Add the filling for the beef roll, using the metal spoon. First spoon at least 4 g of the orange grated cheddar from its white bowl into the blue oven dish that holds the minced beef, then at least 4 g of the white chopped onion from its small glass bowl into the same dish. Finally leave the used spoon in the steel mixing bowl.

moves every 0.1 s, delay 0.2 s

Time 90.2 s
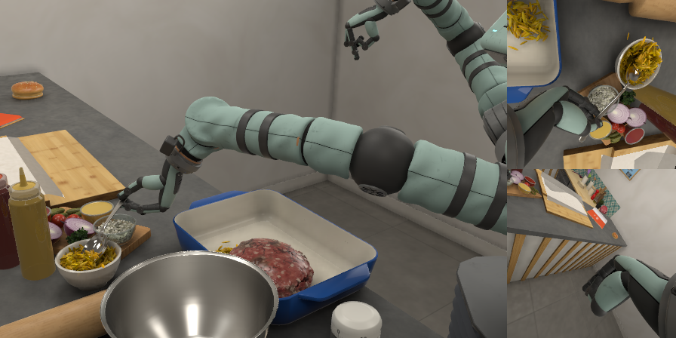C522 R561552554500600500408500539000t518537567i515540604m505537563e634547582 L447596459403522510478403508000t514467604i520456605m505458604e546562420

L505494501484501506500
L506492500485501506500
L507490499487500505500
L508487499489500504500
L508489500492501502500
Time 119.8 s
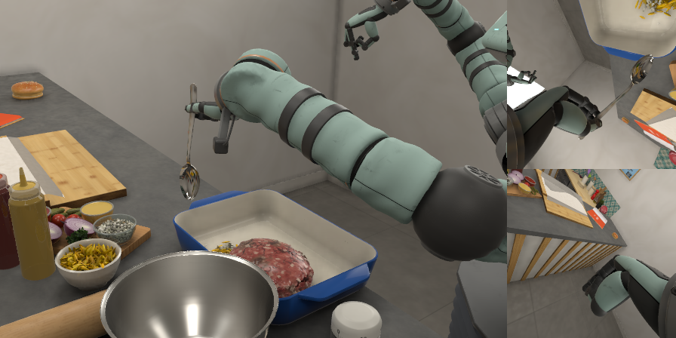C522 R560552553500600500408500539000t518537567i515540604m505537563e634546582 L472556459414518547450464422000t513467604i520456605m506457605e550555374

L461506511497491502500
L467509508498494502500
L475511505499496501500
L484510502
L492506500
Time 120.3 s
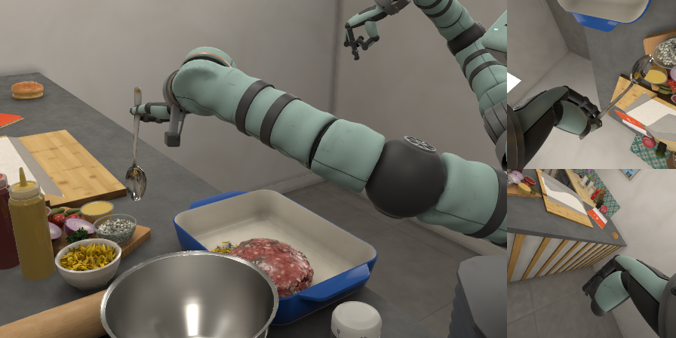C522 R561552554500600500408500539000t518537567i515540604m505537563e634546582 L451560464408518535461459418000t513467604i520456605m506457605e544558397

L498502498
hold
L502499498
hold
hold
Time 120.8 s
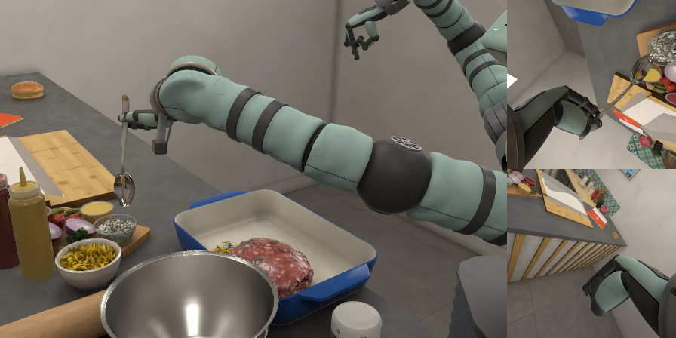C522 R561552554500600500408500539000t518537567i515540604m505537563e634546582 L449562464408518534462459417000t513467604i520456605m506457605e544560401

L501502496502500500500
L499505493504499500500
L496509489507499499500
L495514488509499499500
L497515491
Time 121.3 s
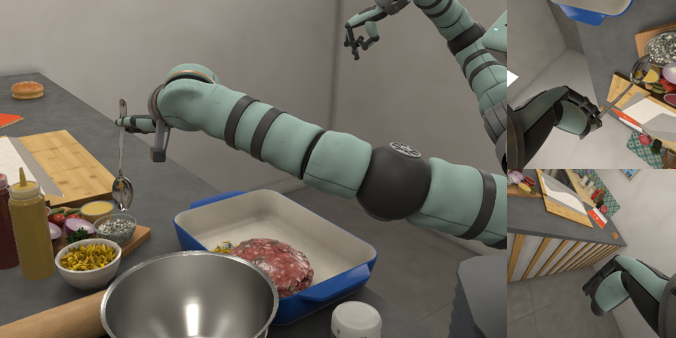C522 R561552554500600500408500539000t518537567i515540604m505537563e634546582 L447565462407517534462464415000t513467604i520456605m506457605e543563398

L499514496500500500500
L502513502496501501500t501487494m499507496
L504513506492501502500
L505511509489501503500
L506510512487501503500
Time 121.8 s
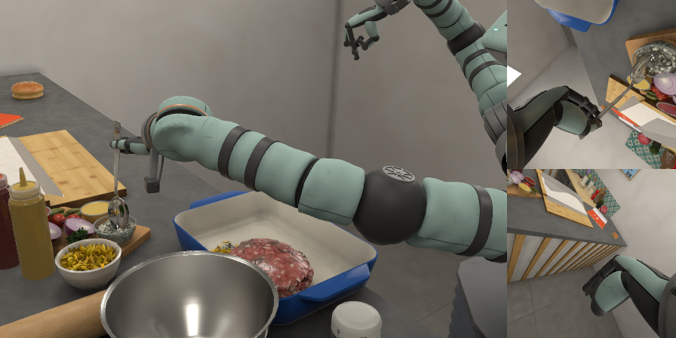C522 R561552554500600500408500539000t518537567i515540604m505537563e634546582 L446574462407516534462462415000t513467603i520456605m505457605e542567397

L507510514484501503500
L507510515483502504500
L507511515482502505500
L507512514482502504500
L507512512483502504500
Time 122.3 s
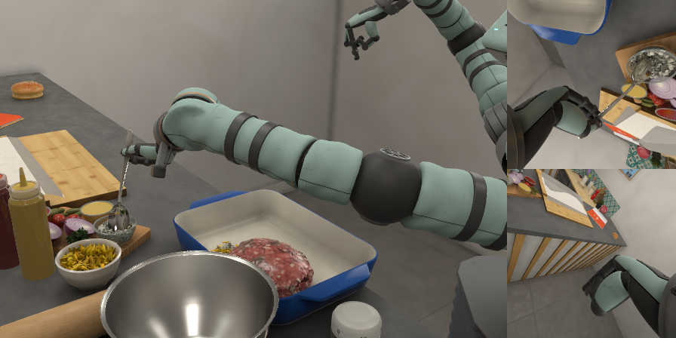C522 R561552554500600500408500539000t518537567i515540604m505537563e634546582 L448581470407519532464436432000t513467603i520456605m505457605e543564405

L508513511483502505500
L507514509482501505500
L507515508482501505500
L508513507483502505500
L508513506483502505500
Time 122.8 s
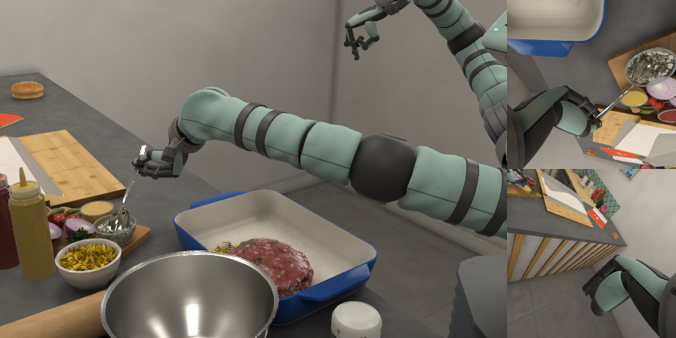C522 R561552554500600500408500539000t518537567i515540604m505537563e634546582 L450588476406521528468416456000t513467603i520456605m505457605e544563414

L507511505483502506500
L507510504483502506500
L507509503483501506500
L506507503483501506500
L507506503483501506500
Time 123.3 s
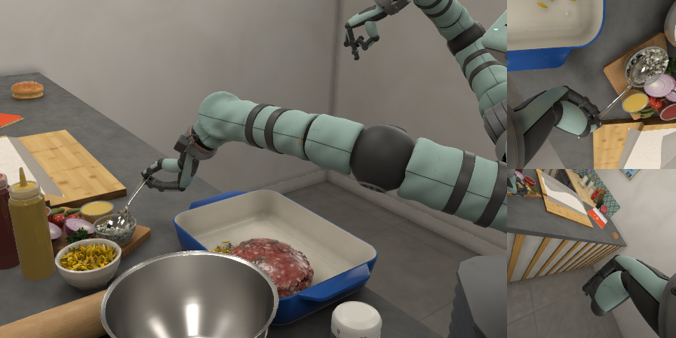C522 R561552554500600500408500539000t518537567i515540604m505537563e634546582 L453596480405519525478403491000t513467603i520456605m505457605e547562424

L507505503483501506500
L507504503483501506500
L508502503483500507500
L508499502484500507500
L508497501486501506500
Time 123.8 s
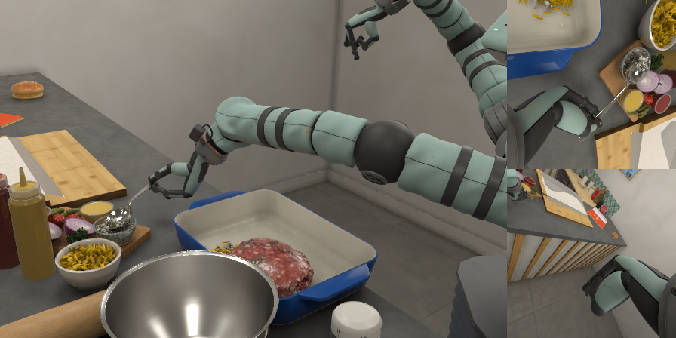C522 R561552554500600500408500539000t518537567i515540604m505537563e634546582 L456599483403515521490403524000t513467603i520455605m505458605e551564434

L509494500488501505500
L509491501490501504500
L509489501491501504500
L509489500492501503500e502499503
L507490499494500502500e501502502
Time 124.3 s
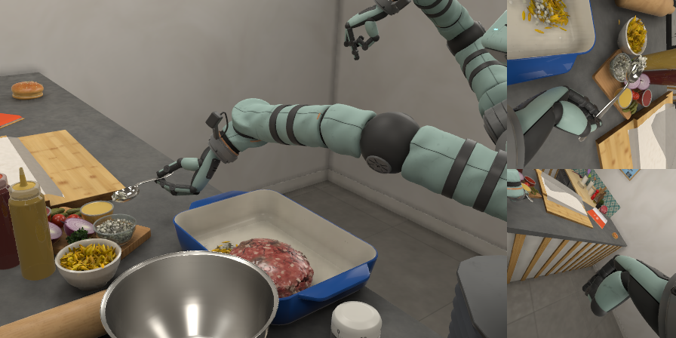C522 R561552554500600500408500539000t518537567i515540604m505537563e634546582 L459596484403511520499411545000t513467603i520455605m505458604e554561438

L505493498496500502500
hold
L502497498499500501500
hold
hold
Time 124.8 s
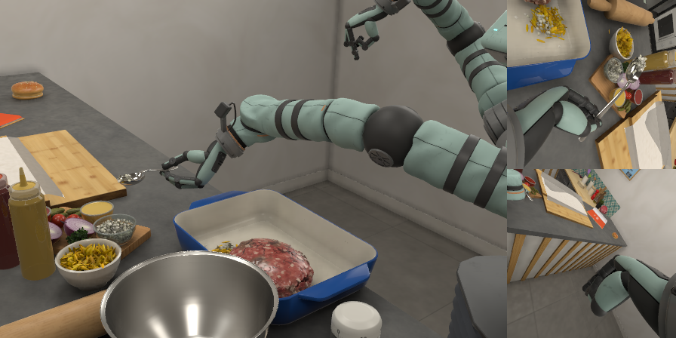C522 R561552554500600500408500539000t518537567i515540604m505537563e634546582 L461593484402510519502414551000t513467603i520455605m505458604e554560438

hold
hold
hold
hold
L502497499
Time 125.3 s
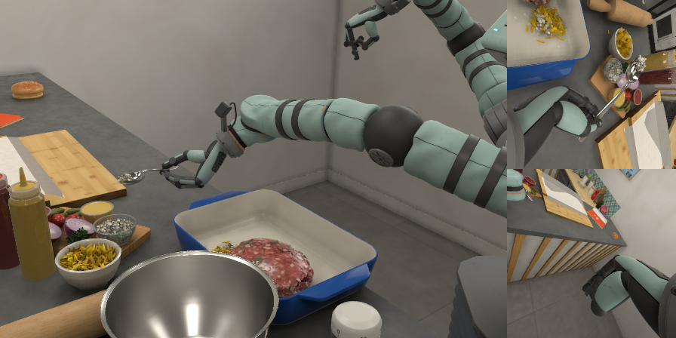C522 R561552554500600500408500539000t518537567i515540604m505537563e634546582 L461593485402509519502414551000t513467603i520455605m505458604e554560438

L504495499499500500500
L509494499498500501500
L515492498498501502500
L523493494498502501500t500488496m499505497
L530494492499502500500
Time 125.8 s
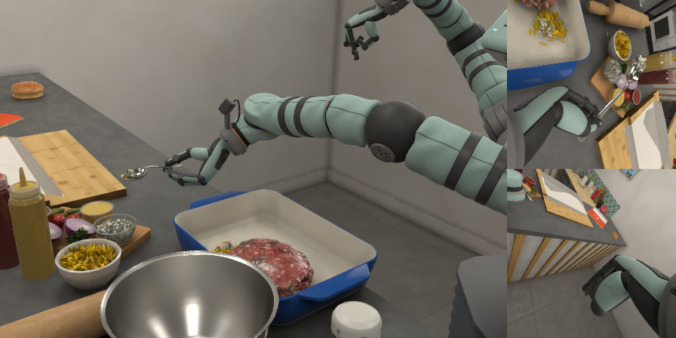C522 R561552554500600500408500539000t518537567i515540604m505537563e634546582 L464591485402508520504415553000t513467603i520455605m505458604e555555437

L534496490500502500500
L536497489500503500500
L536497488500503499500
L536497488500503499500
L536497489500503499500
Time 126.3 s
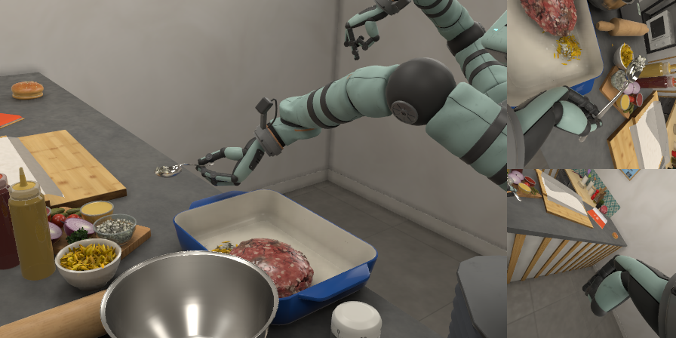C522 R561552554500600500408500539000t518537567i515540604m505537563e634546582 L482590480404508525507416554000t513467604i520455605m504458604e560538427

L536497489500503500500
L536497489500503500500
L534497490501503499500e506488485
L528496493503503497500e499495481
L522496497506502495500e496499481
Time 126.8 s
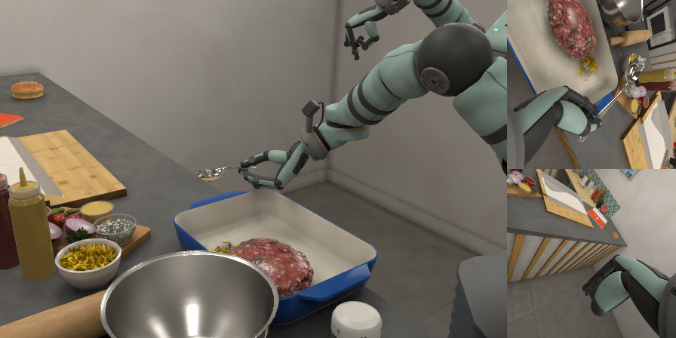C522 R561552554500600500408500539000t518537567i515540604m505537563e634546582 L502589475405508532510415552000t513467604i520455605m504458604e565527418

L514496500510501493500e494502482
L507495502514500491500e492504480
L504494503515500491500
L503494502515501491500t499487495i498508497
L501495500515501491500
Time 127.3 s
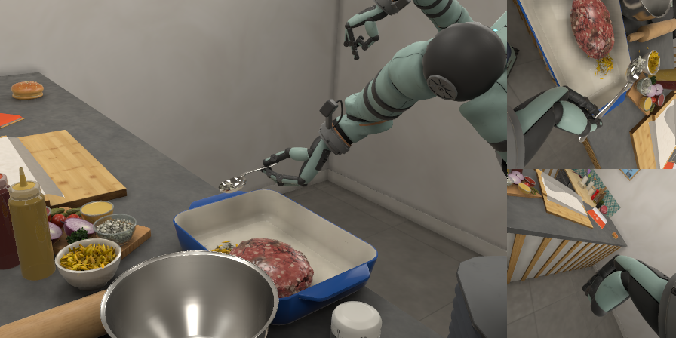C522 R561552554500600500408500539000t518537567i515540604m505537563e634546582 L509587476408514536499406534000t513467604i520455605m504458604e563527407

L500495498515501491500
L500494497515501490500
L499494496515501490500
L498493494515501491500
L498491493515500491500
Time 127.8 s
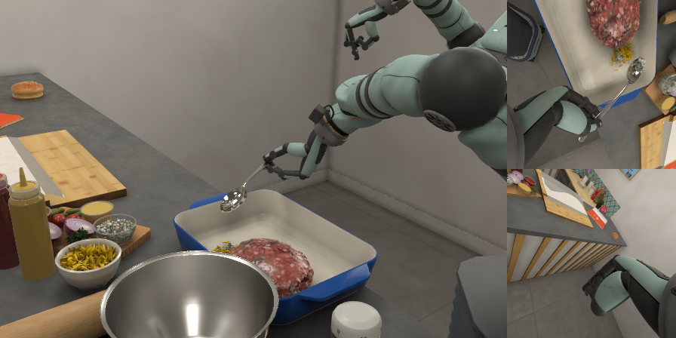C522 R561552554500600500408500539000t518537567i515540604m505537563e634546582 L508585476411520542481402505000t513467604i520455605m504458604e558533393

L497490493515500491500
L496490492515500491500
L496490491515500491500
L495491489515501492500
L494492488516501492500i497509496m501504498
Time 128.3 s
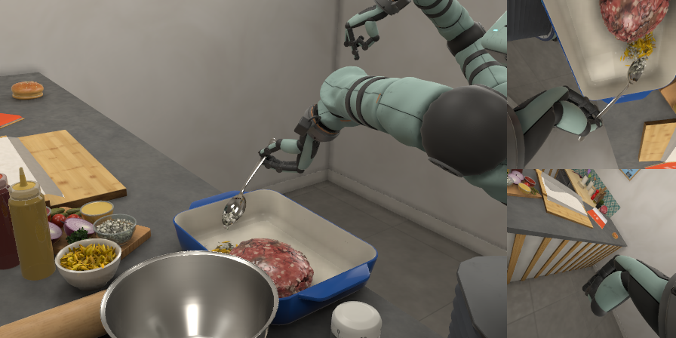C522 R561552554500600500408500539000t518537567i515540604m505537563e634546582 L506581472415522548464409478000t513467604i520455605m504458604e556541379

L494493487516500491500e501515477
L493492486515500491500
L493490485515500491500
L492489484515500491500
L490489482515500491500
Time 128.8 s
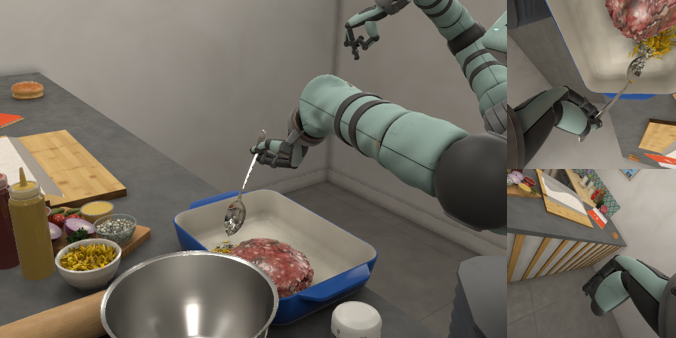C522 R561552554500600500408500539000t518537567i515540604m505537563e634546582 L502577466419521554450427453000t513467604i519455605m506458605e557549366

L490490482515500491500
L490491482516500491500
L490492481516500492500
L490493481515500492500
L492492484513500492500
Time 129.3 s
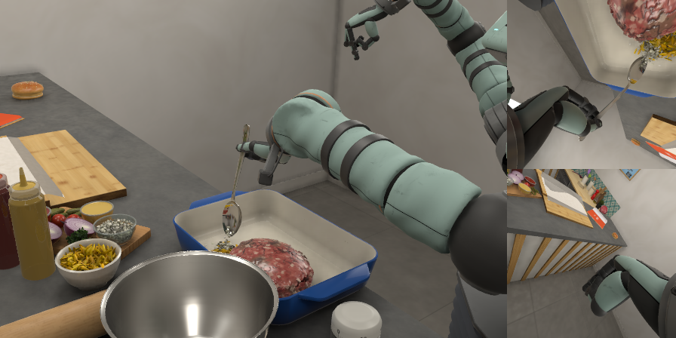C522 R561552553500600500408500539000t518537567i515540604m505537563e634546582 L497572457422519559440451436000t513467604i518455605m506457605e558558358

L494490487511500494500i500508497
L497481493506500497500
L500473500
L499470506498499502500
L494472510495497503500
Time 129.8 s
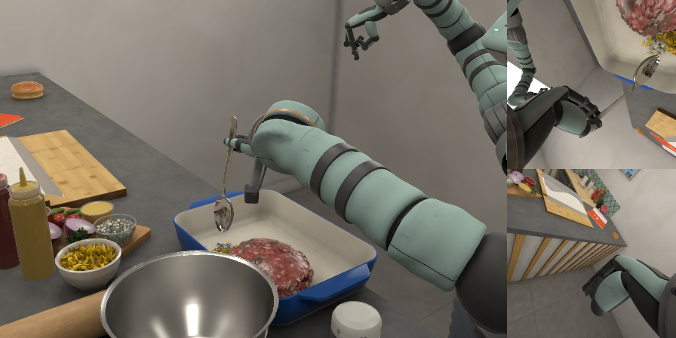C522 R561552553500600500408500539000t518537567i515540604m505537563e634546582 L493564451424516563436471429000t512467604i521457605m506456605e559564355

L483480512495495503500
L471489512496492502500
L462496512496490502500i497506498m498507497
L458500513496489502500
L457501513496489502500
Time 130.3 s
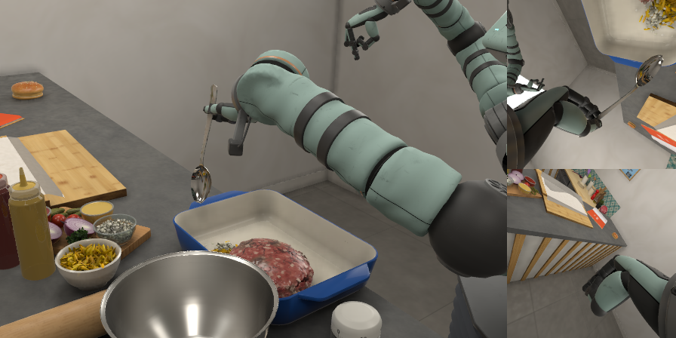C522 R561552553500600500408500539000t518537567i515540604m505537563e634546582 L483556456418517554443463426000t512467604i521457605m506456605e555557364

L457501513496489502500
L460503512497490502500
L463506509497492502500
L469509506498494502500
L477511504
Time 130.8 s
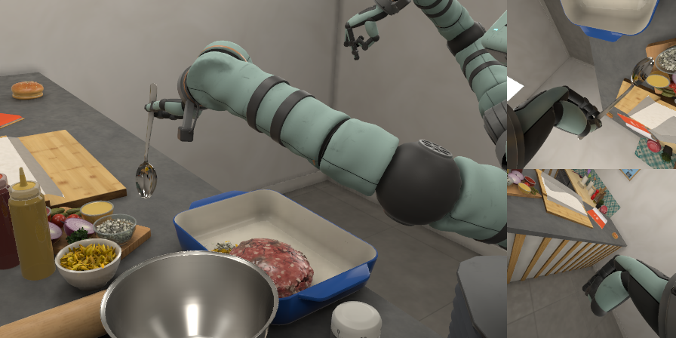C522 R561552554500600500408500539000t518537567i515540604m505537563e634546582 L456558463409519536459455420000t512467604i519456605m504457605e546556391

L486509501
L493506499
L498502498
L501500499500499500500
hold
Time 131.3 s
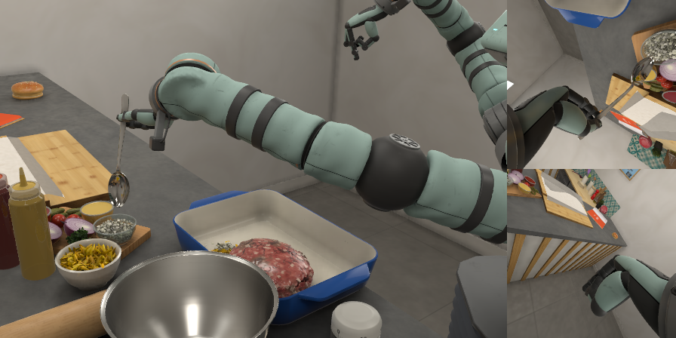C522 R561552554500600500408500539000t518537567i515540604m505537563e634546582 L448562464408518534462455420000t512467604i519456605m504457605e544560403

hold
hold
hold
hold
L504499498
hold
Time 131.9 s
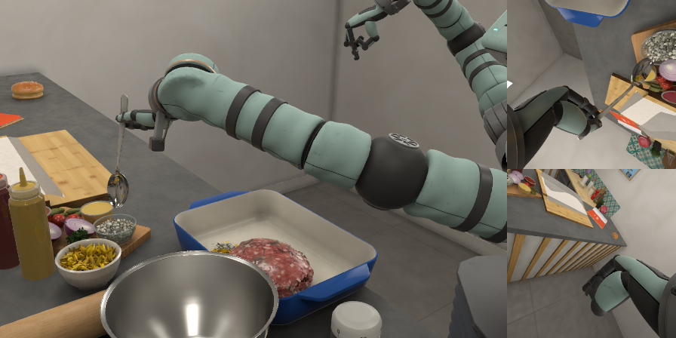C522 R561552554500600500408500539000t518537567i515540604m505537563e634546582 L448562464407518533462455419000t512467604i519456605m504457605e544560404

hold
hold
L502501497502500499500
L501504494505500498500
L500508490508499497500
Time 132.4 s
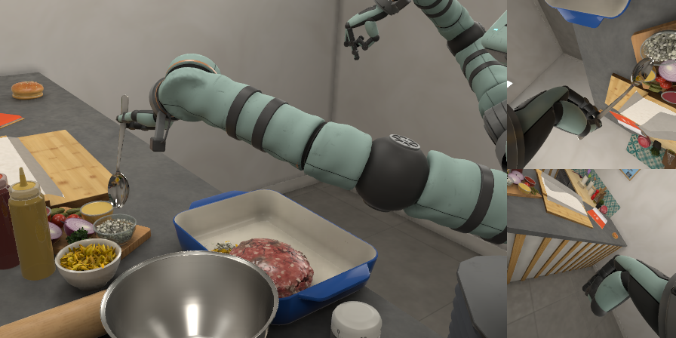C522 R561552554500600500408500539000t518537567i515540604m505537563e634546582 L448563464407518533462455419000t512467604i519456605m504457605e544560402

L499511487510498496500
L499513490508499497500
L500514495
L503513501498500500500
L505512506493501501500
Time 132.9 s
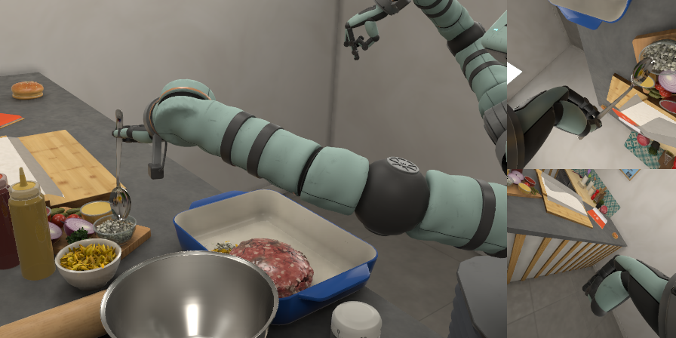C522 R561552553500600500408500539000t518537567i515540604m505537563e634546582 L447569460408519534462468413000t512467604i519456605m504457605e542566395

L505511509490501502500
L505510511488501503500
L506509514485502504500
L508510515484502504500
L508510514483501504500
